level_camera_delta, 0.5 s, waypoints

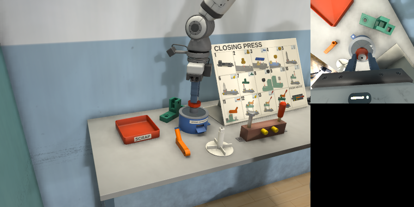R 132 293 718, 0 100 0, 30 0 95, 32. Camera 408, 0 40 91, 100 0 0

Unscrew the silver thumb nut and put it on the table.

R500500500500499500469
